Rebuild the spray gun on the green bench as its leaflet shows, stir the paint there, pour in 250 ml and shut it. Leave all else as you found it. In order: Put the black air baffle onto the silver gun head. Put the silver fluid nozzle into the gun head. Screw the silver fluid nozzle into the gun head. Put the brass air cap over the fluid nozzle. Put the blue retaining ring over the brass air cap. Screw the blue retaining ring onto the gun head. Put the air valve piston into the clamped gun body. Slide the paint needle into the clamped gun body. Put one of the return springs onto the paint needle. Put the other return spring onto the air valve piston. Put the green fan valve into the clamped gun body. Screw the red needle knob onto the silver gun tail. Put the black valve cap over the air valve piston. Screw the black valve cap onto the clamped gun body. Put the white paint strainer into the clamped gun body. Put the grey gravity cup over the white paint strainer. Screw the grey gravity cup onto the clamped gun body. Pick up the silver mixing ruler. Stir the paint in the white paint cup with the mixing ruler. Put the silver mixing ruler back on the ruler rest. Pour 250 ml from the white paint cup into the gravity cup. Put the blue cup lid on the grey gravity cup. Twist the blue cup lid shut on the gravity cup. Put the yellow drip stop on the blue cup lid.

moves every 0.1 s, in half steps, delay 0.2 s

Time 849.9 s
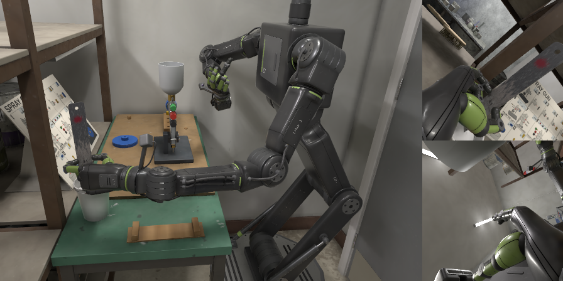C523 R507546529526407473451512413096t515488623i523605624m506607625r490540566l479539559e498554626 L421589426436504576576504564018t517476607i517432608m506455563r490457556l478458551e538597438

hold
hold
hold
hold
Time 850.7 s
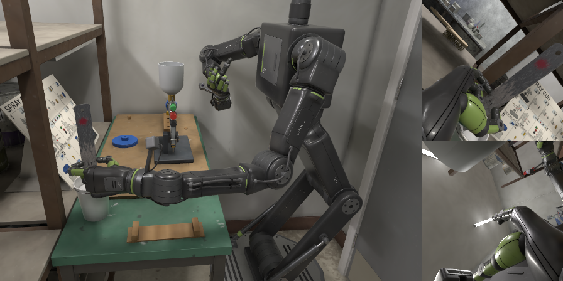C523 R507546529526407473451512413096t515488623i523605624m506607625r490540566l479539559e498554626 L425589424436504576577504564018t516476607i517432608m506455563r490457556l478458551e541597436

L497498525
L488498530
L480498528
L477498524
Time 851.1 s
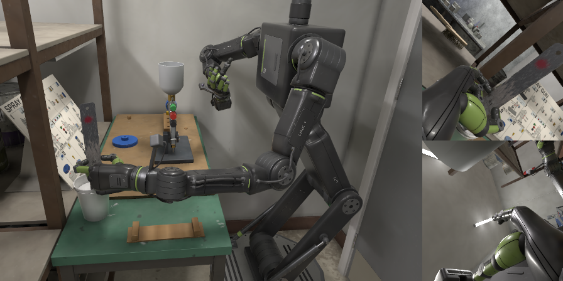C523 R507546529526407473451512413096t515488623i523605624m506607625r490540566l479539559e498554626 L425589428436504576577504564018t516476607i517432608m506455563r490457556l478458551e544599438

L477496515
L480496504
L488496492
L497498483
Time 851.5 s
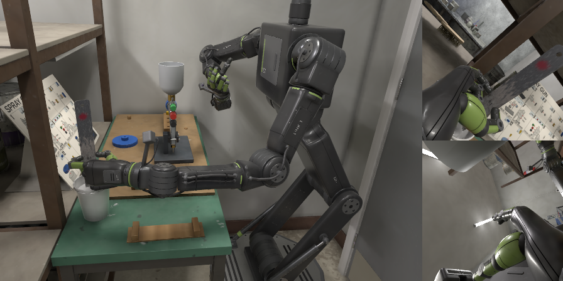C523 R507546529526407473451512413096t515488623i523605624m506607625r490540566l479539559e498554626 L420589432436504576577504564018t516476607i517432608m506455563r490457556l478458551e540598440

L507498472
L515496470
L523496471
L527498478
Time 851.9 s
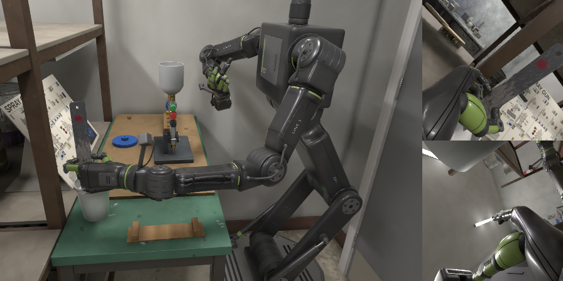C523 R507546529526407473451512413096t515488623i523605624m506607625r490540566l479539559e498554626 L420589427436504576576504564018t516476607i517432608m506455563r490457556l478458551e538597439

L527498486
L526498497
L517496511e519506498
L508498520e513506502
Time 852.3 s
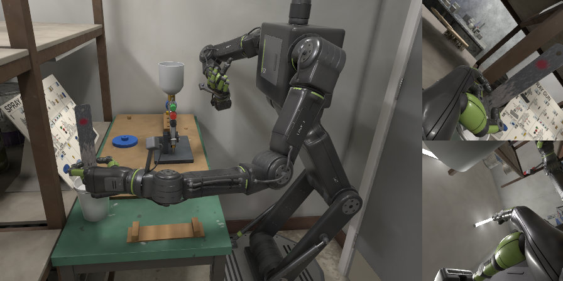C523 R507546528526407473451512413096t515488623i523605624m506607625r490540566l479539559e498554626 L425589423436504576576504564018t516476607i517432608m506455563r490457556l478458551e541597436

L497498525
L488498530
L480496530
L477498524
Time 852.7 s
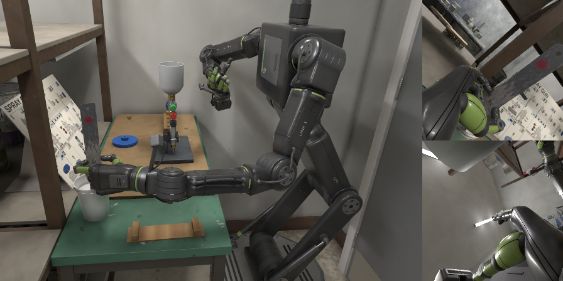C523 R507546528526407473451512413096t515488623i523605624m506607625r490540566l479539559e498554626 L425589428436504576577504564018t516476607i517432608m506455563r490457556l478458551e544599437

L478498514
L480498504
L487496491
L495496482
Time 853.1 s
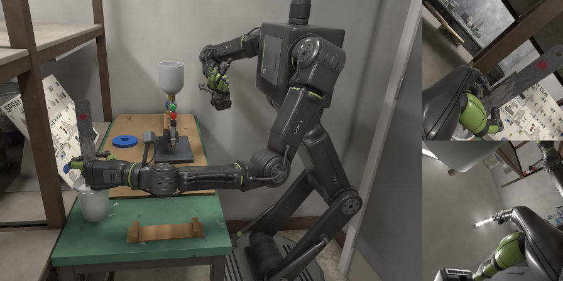C523 R507546529526407473451512413096t515488623i523605624m506607625r490540566l479539559e498554626 L421589432436503577577504564018t516476607i517432608m506455563r490457556l478458551e540598439

L506496474
L516496472
L525498472
L528498476
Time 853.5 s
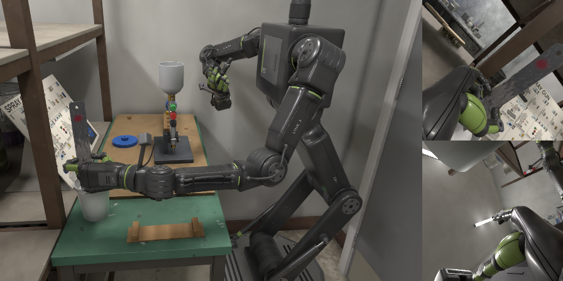C523 R507546529526407473451512413096t515488623i523605624m506607625r490540566l479539559e498554626 L420589427436504576577504564018t516476607i517432608m506455563r490457556l478458551e538596438

L527498486
L523498498
L509496513
L496496522
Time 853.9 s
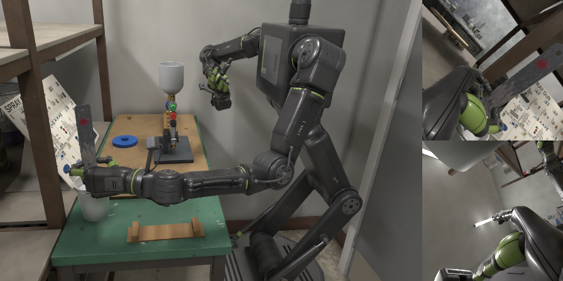C523 R507546528526407473451512413096t515488623i523605624m506607625r490540566l479539559e498554626 L425589423436504576577504564018t516476607i517432608m506455563r490457556l478458551e542597436

L487498522
L484494514
L490480506
L500462500
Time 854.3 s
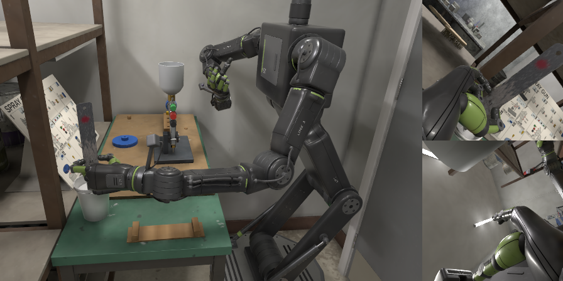C523 R507546529526407473451512413096t515488623i523605624m506607625r490540566l479539559e498554626 L423589427436503576577504564018t516476607i517432608m506455563r490457556l478458551e542598437

L504446497
L503440499
L502438501
L502440501
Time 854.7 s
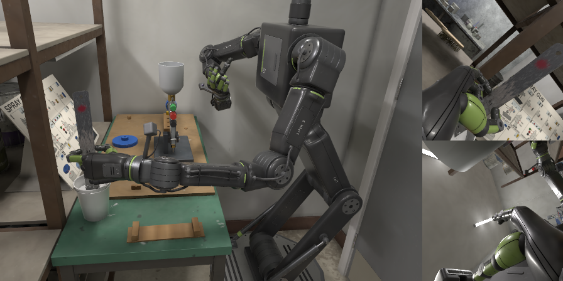C523 R507546529526407473451512413096t515488623i523605624m506607625r490540566l479539559e498554626 L423582427436503576577504564018t516476607i517432608m506455563r490457556l478458551e541597435

L502442501
L502444501
L503452499
L503462499
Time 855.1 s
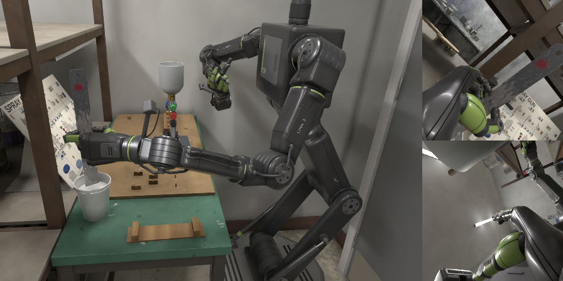C523 R507546529526407473451512413096t515488623i523605624m506607625r490540566l479539559e498554626 L423569428436503577577504564018t516476607i517432608m506455563r490457556l478458551e540595431

L502472501
L502480501
hold
L502494501
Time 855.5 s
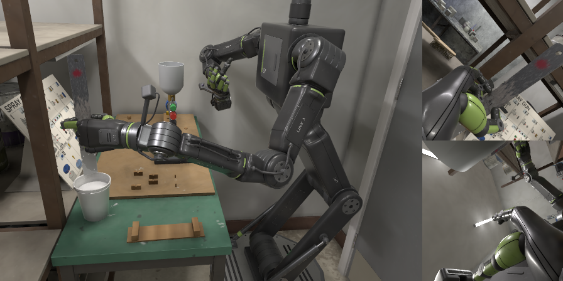C523 R507546529526407473451512413096t515488623i523605624m506607625r490540566l479539559e498554626 L423562428436503577577504564018t516476607i517432608m506455563r490457556l478458551e539593429

hold
hold
L504478497499498497500
L505462489498496495500
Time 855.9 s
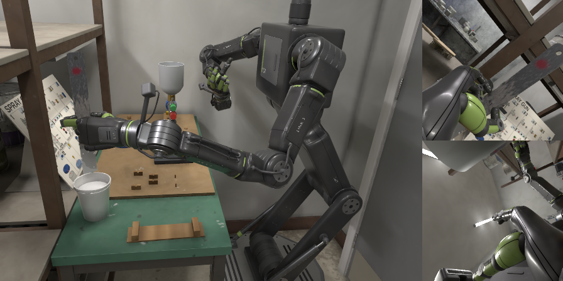C523 R507546529526407473451512413096t515488623i523605624m506607625r490540566l479539559e498554626 L423561428436503577577504564018t516476607i517432608m506455563r490457556l478458551e539592429

L515466465494492486500
L527486442488488474500
L538498436487484467500
L544508446485482463500
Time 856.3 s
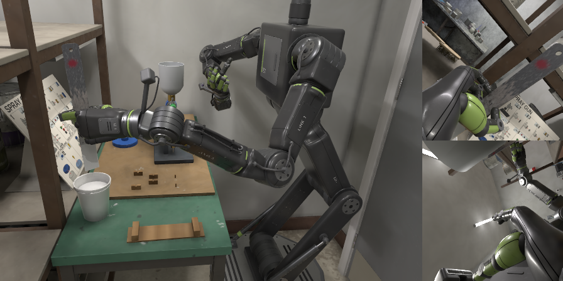C523 R507546529526407473451512413096t515488623i523605624m506607625r490540566l479539559e498554626 L424556423433511574574500567018t516476607i517432608m506455563r490457556l478458551e538590425

L549512464484480461500
L552510481486480462500
L552512494486480462500
L551516501484482461500
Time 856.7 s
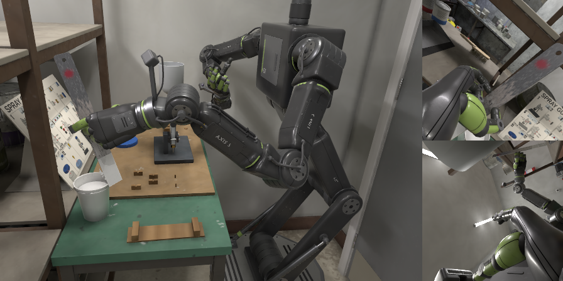C523 R507546528526407473451512413096t515488623i523605624m506607625r490540566l479539559e498554626 L434559412430537561562489578018t516476607i517432608m506455563r490457556l478458551e543585416

L550520507484482461500
L549524509484482461500
L549528513484482461500
L549534513486482460500
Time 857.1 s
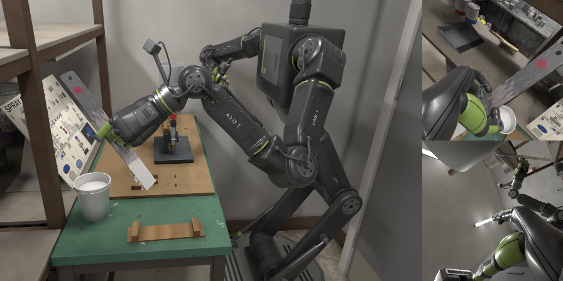C523 R507546528526407473451512413096t515488623i523605624m506607625r490540566l479539559e498554626 L445565411436562545545483587018t516476607i517432608m506455563r490457556l478458551e546581410

L547542512486482460500
L546550511485484459500t501489495
L545558509485484459500
L544564506484482461500
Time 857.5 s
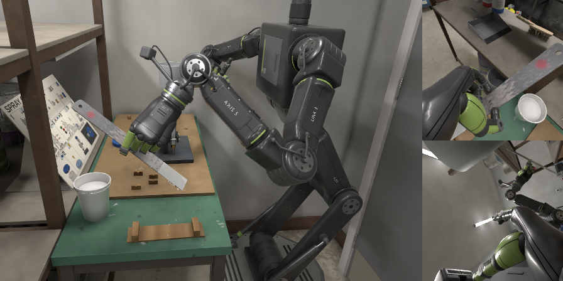C523 R507546528526407473451512413096t515488623i523605624m506607625r490540566l479539559e498554626 L454573412449580531529482594018t516476607i517432608m506455563r490457556l478458551e544578408

L540570504486482462500e493500505
L536572504486484462500e496468476
L533576501485484463500e495438455
L532580494486482464500e486438462
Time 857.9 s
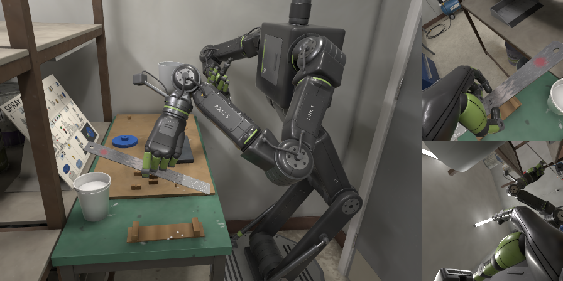C523 R507546528526407473451512413096t515488623i523605624m506607625r490540566l479539559e498554626 L465590413474595514509488599018t517476607i517432608m506455563r490457556l478458551e543578409

L526574493488484470500e478456482
L518564495490488475500e474476498
L510550498494492481500e476492508
L506538501495494487500e480504513
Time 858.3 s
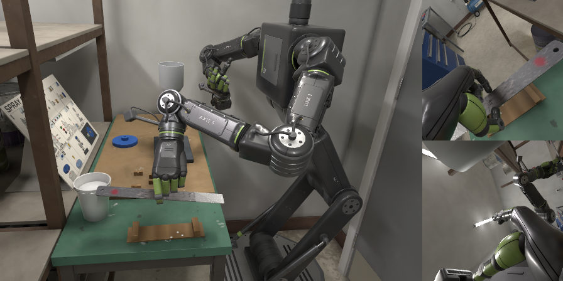C523 R507546528526407473451512413096t515488623i523605624m506607625r490540566l479539559e498554626 L471607410497600502495497600018t517476607i517432608m506455563r490457556l478458551e540567402

L504520502
hold
hold
hold
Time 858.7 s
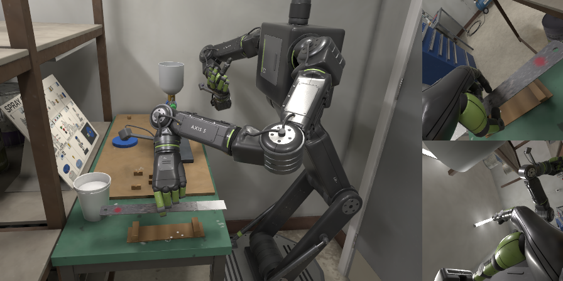C523 R507546528526407473451512413096t515488623i523605624m506607625r490540566l479539559e498554626 L473614410505600500490501600017t517476607i517432608m506455563r490457556l478458551e537567403

L501510503502502496500t499490496i502512495
L500522504
L501530507500504496500
L502530505500504496500
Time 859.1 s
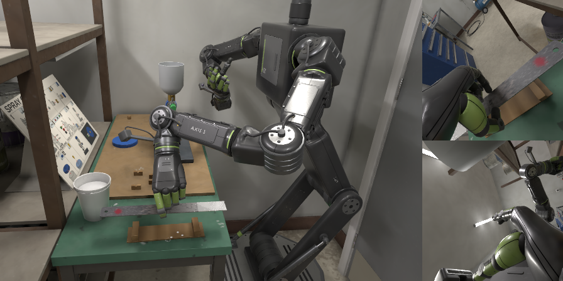C523 R507546528526407473451512413096t515488623i523605624m506607625r490540566l479539559e498554626 L473616410506600500491500600017t517476607i517432608m506455563r490457556l478458551e537567404

L502528505
L501524503
L502518501500500500500
L502512501
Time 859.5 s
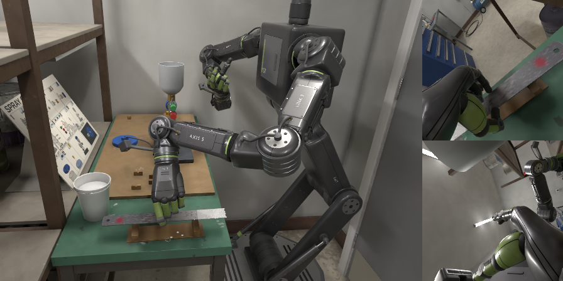C523 R507546528526407473451512413096t515488623i523605624m506607625r490540566l479539559e498554626 L473623411509600501493500600017t517476607i517431609m506455563r490457556l478458551e536569406

L502506501
hold
hold
hold
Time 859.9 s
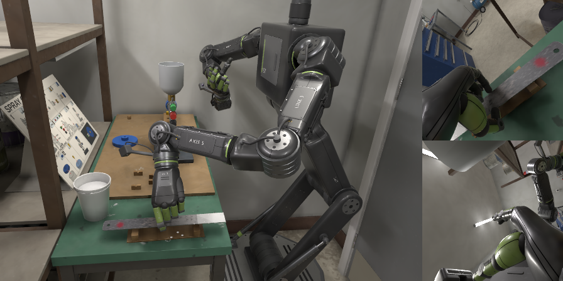C523 R507546528526407473451512413096t515488623i523605624m506607625r490540566l479539559e498554626 L473625411509600501493500600017t517476607i517431609m506455563r490457556l478458551e536571406

L502498501
L502500501
L502502501
L502502501
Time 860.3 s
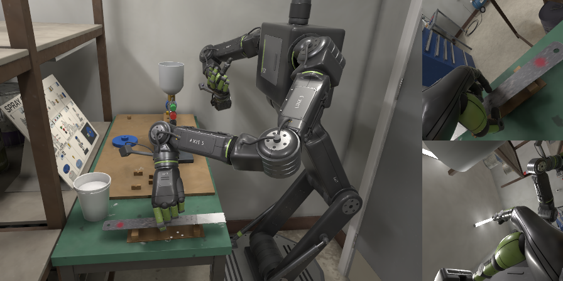C523 R507546528526407473451512413096t515488623i523605624m506607625r490540566l479539559e498554626 L473626411509600501493500600017t517476607i517431609m506455563r490457556l478458551e536571406

hold
L502500501
L502502501
L502502501
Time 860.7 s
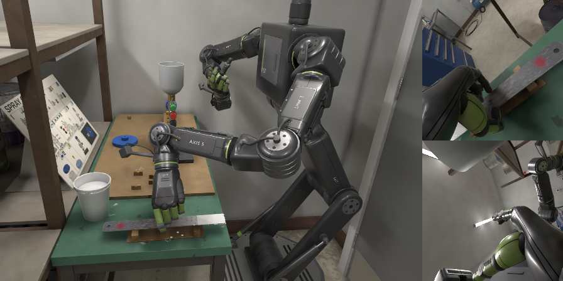C523 R507546528526407473451512413096t515488623i523605624m506607625r490540566l479539559e498554626 L473626411509600501493500600017t517476607i517431609m506455563r490457556l478458551e537571407

L500502500
L500502500
L502502501
hold
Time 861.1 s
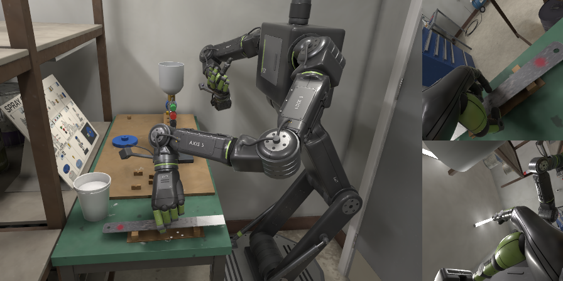C523 R507546528526407473451512413096t515488623i523605624m506607625r490540566l479539559e498554626 L473627411509600501493500600017t517476607i517431609m506455563r490457556l478458551e537571407

L502500501
hold
hold
hold
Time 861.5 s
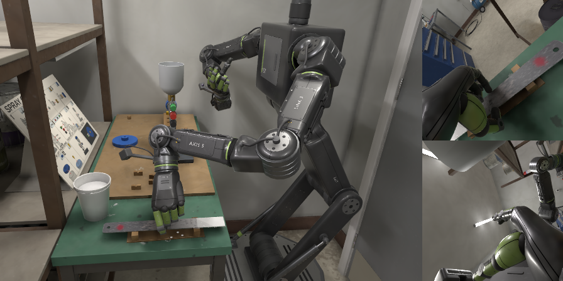C523 R507546528526407473451512413096t515488623i523605624m506607625r490540566l479539559e498554626 L472628411509600501493500600017t517476607i517431608m506455563r490457556l478458551e537572407

hold
hold
Lt499491497i503513494
hold
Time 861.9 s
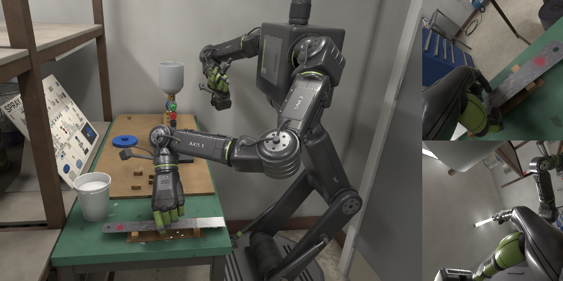C523 R507546529526407473451512413096t515488623i523605624m506607625r490540566l479539559e498554626 L472628411509600500493500600017t517476607i517431608m506455563r490457556l478458551e537572407

hold
Lt499493498i501509496
Lt500498499i500503499
Lt500501500i500499500
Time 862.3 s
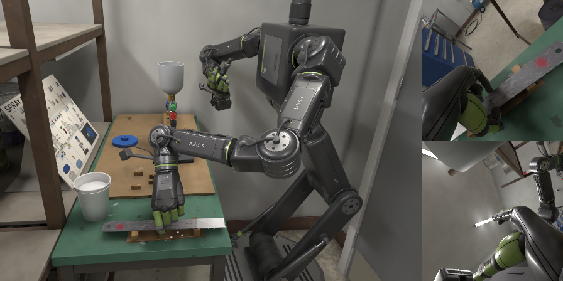C523 R507546529526407473451512413096t515488623i523605624m506607625r490540566l479539559e498554626 L473628411508600500493500600017t517476607i518432609m506455563r490457556l478458551e537572407

Lt500504500i500496500
Lt499506501i499493500m500500501r500500501
Lt498508500i498491499m500501505r500503503l500501501
Lt499505500m500500506r500502506l501502505
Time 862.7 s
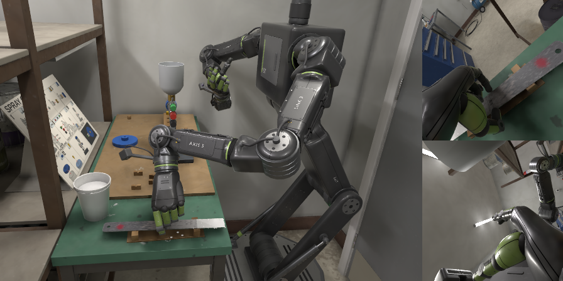C523 R507546528526407473451512413096t515488623i523605624m506607625r490540566l479539559e498554626 L472628411509600501493500600021t517478607i518429609m506455563r490457556l478458551e537572407

Li499497499m500500506r500501504l500502504
L502494501m500500506r500500503l500502506
L502480501m500501505r500500502l500501504
L502464501l501500504
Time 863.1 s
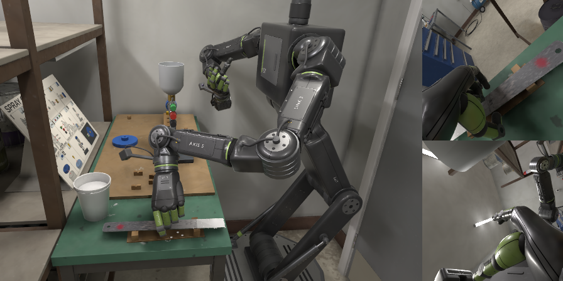C523 R507546528526407473451512413096t515488623i523605624m506607625r490540566l479539559e498554626 L472628411509600501493500600031t516485607i516422607m506456570r490459561l478460555e537572407

L502452501r500500502
L502450501r500500502
L502468501r500500502
L503488499r500500502
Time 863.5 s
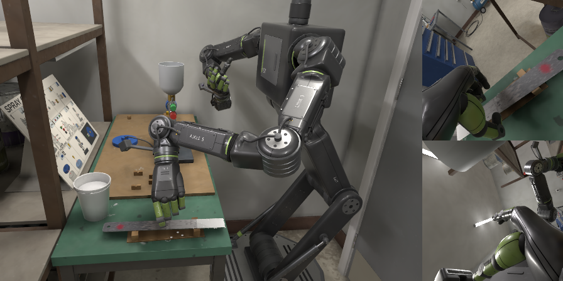C523 R507546528526407473451512413096t515488623i523605624m506607625r490540566l479539559e498554626 L473620411508600500493500600030t516485607i516422607m506457574r490460564l479461559e536570406

hold
hold
Li500500501
Lt501501504i500497506m500500505r500501502
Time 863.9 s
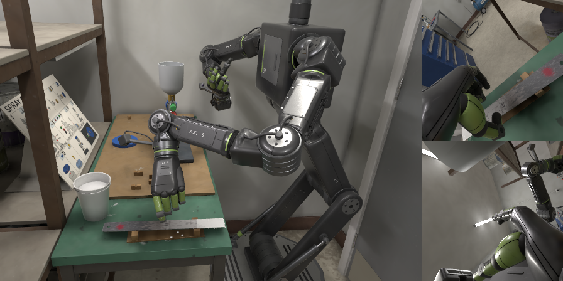C523 R507546528526407473451512413096t515488623i523605624m506607625r490540566l479539559e498554626 L473618411509600500493500600030t516485607i516422607m506457574r490460566l479461560e536569405

Lt503509513i501488515m499497523r499501516l501502506
Lt500519515i502478515m498475543r498488541l500499528
Lt499524510i504481509m498443543r496452552l496474546
Lt500518503i505490502m499442525r498438536l492439536
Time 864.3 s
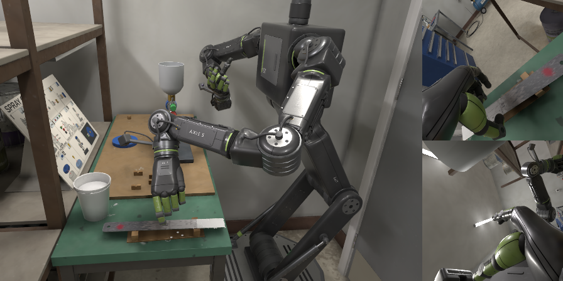C523 R507546528526407473451512413096t515488623i523605624m506607625r490540566l479539559e498554626 L473618411509600500493500600041t518490617i516412620m506456590r490462577l480462564e536569405

Lt500508501i503495500m500467506r499448512
Lt498503500m500486500r501478499l497464495
Lt498501500m500495500r500491499l500487494
Ll500493496
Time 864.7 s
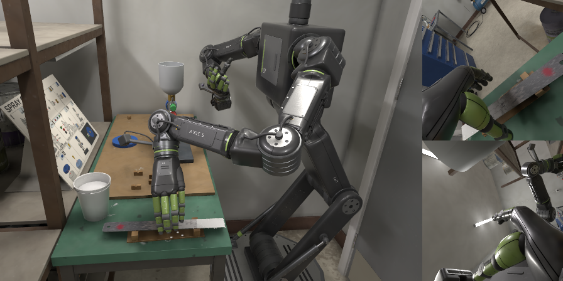C523 R507546528526407473451512413096t515488623i523605624m506607625r490540566l479539559e498554626 L473618411509600501493500600096t517512623i521395624m504398625r487399623l472406607e536569405

L498498499501502503500r500497500
L490500493504506511500l499496498
L476502486505510521500
L452500481508514533500
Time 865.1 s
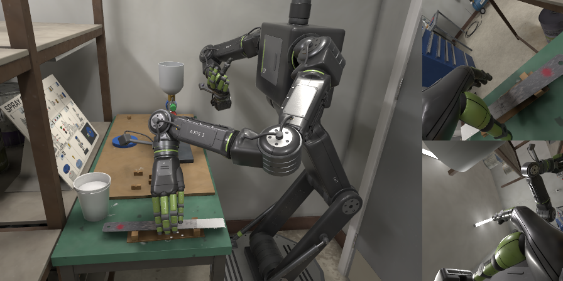C523 R507546529526407473451512413096t515488623i523605624m506607625r490540566l479539559e498554626 L472618411507600501494499600096t515512623i521394624m504394626r487393622l473399604e536569405

L430494479511518541500
L414482484514522549500e519490485
L411472491515524556500e524490483
L421464501515526559500
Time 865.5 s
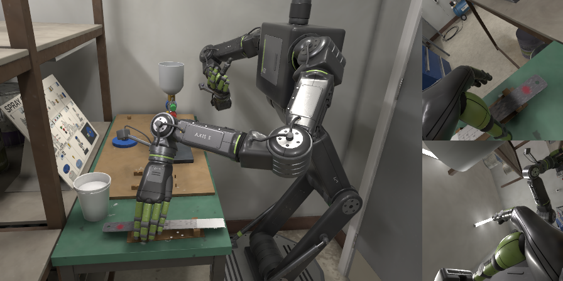C523 R507546528526407473451512413096t515488623i523605624m506607625r490540566l479539559e498554626 L459618407483598509507492599096t515512623i521394624m504394626r488393622l472396602e540568402

L438464507515526559500
L456466512515526561500
L472468515515526561500
L488474519515526559500
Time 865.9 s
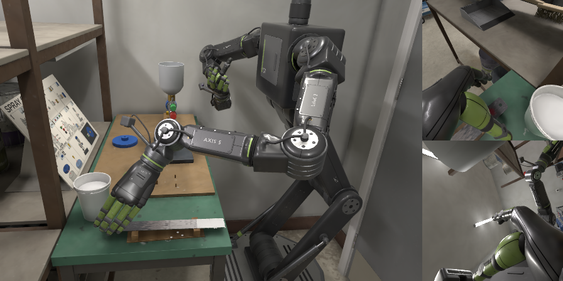C523 R507546528526407473451512413096t515488623i523605624m506607625r490540566l479539559e498554626 L443611408452585524528489595096t515512623i521394624m504394626r488393622l472396602e547567399

L500480522515524554500
L505490525513520546500
L505500522509516536500
L498508521507510526500
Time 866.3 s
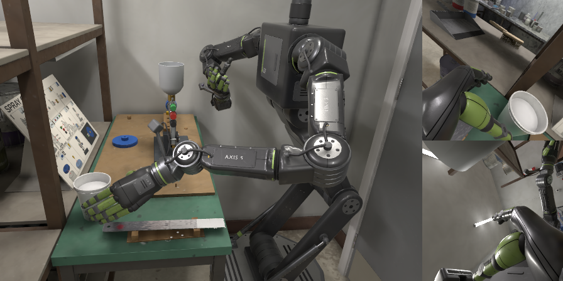C523 R507546528526407473451512413096t515488623i523605624m506607625r490540566l479539559e498554626 L439605414428552546551496586096t515512623i521394624m504394626r488393622l472396602e559570398

L491508518505506516500
L493506510
L498500504
hold
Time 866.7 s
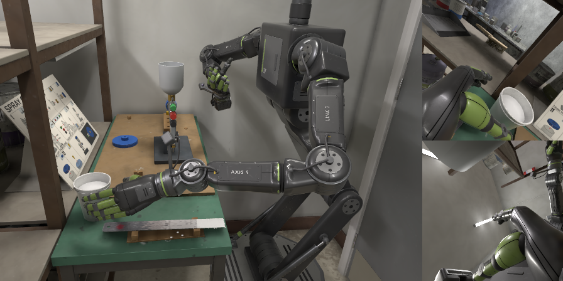C523 R507546528526407473451512414096t515488623i523605624m506607625r490540566l479539559e498554626 L437605418424538553558500582096t515512623i521394624m504394626r488393622l472396602e563579403

hold
L495512511
L486528520
L473536531501502498500
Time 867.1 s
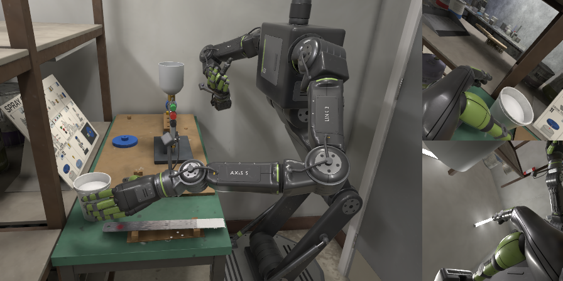C523 R507546528526407473451512413096t515488623i523605624m506607625r490540566l479539559e498554626 L437606418424537553557501582096t515512623i521394624m504394626r488393622l472396602e562579404

L464532536
L460520536e455514527
L463506531498500499500e459506520
L471498523
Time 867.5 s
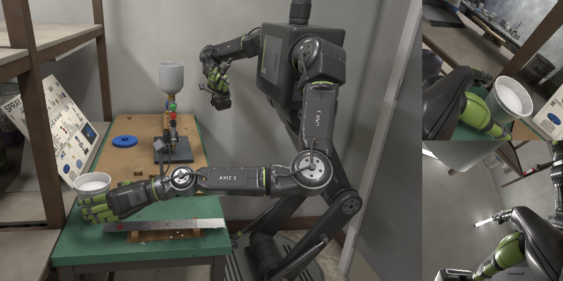C523 R507546528526407473451512413096t515488623i523605624m506607625r490540566l479539559e498554626 L432613424425538554558500581096t515512623i521394624m504394626r488393622l472396602e556585410

L481498520
L490496511
hold
hold
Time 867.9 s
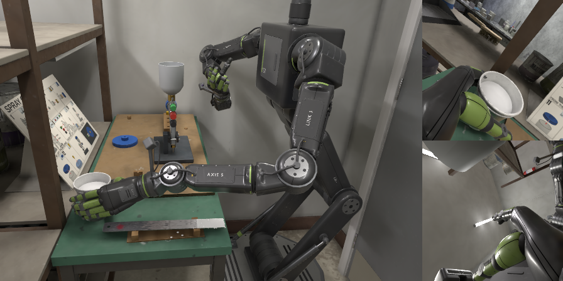C523 R507546528526407473451512413096t515488623i523605624m506607625r490540566l479539559e498554626 L424614429425538554558500581096t515512623i521394624m504394626r488393622l472396602e550586414

hold
Lt500495501i500503501m500505500r500505500l500503502
hold
Lt500494501l500504502
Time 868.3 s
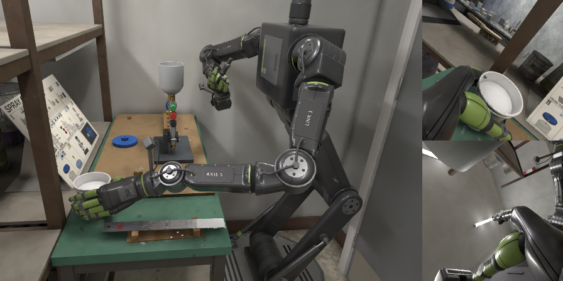C523 R507546528526407473451512413096t515488623i523605624m506607625r490540566l479539559e498554626 L424614429425538554558500581096t515512623i521394624m504394626r488393622l472396602e549586414

Lt500493501m500504500r500504500l500504502
Lt500494500m500505500r500504500
Lt500495500r500504500l501500500
Lt500496500m500505500r500504500l501501500
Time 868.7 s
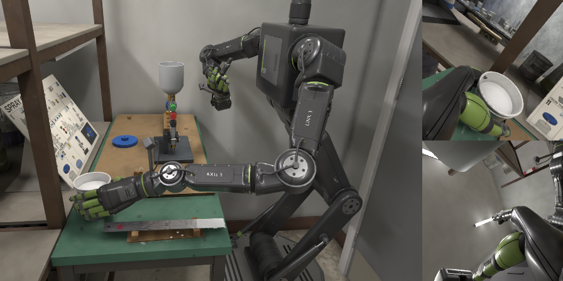C523 R507546528526407473451512413096t515488623i523605624m506607625r490540566l479539559e498554626 L424614429425538554558500581092t515505624i521396625m504399625r488399622l472401605e549586414

Lt500495500m500505500r500504500l500501501
Lt500495500m500505500r500504500l499500500
Lt499496500m500505500r500504500l500506503
Lt499500500i500502501m500500499r500502500l500501501
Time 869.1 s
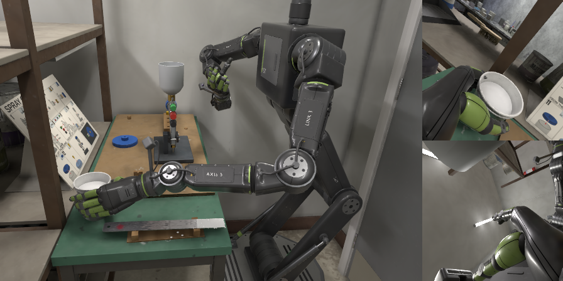C523 R507546528526407473451512413096t515488623i523605624m506607625r490540566l479539559e498554626 L424614429425538554558500581081t516497625i521396625m504406625r488405622l472402606e549586414

Lt500489500i500508502m500503500l501503501
Lt501476499i500514503m500506500
Lt502465496i500518503m500509500
Li500515503m500506500
